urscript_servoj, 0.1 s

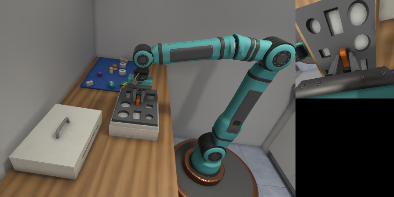R joints -16 -12 115 0 77 93, 507 124 931, 0 0 -100, 98 22 0, 26. Base. Camera 322 850 1442, 16 -82 -55, -96 -26 12
servoj([-0.2732, -0.2166, 2.0051, -0.0036, 1.3510, 1.6219])
rq_move(195)
set_base([0.000, 0.000, 0.0000])

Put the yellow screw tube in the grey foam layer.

servoj([-0.2721, -0.2189, 1.9869, -0.0012, 1.3720, 1.6185])
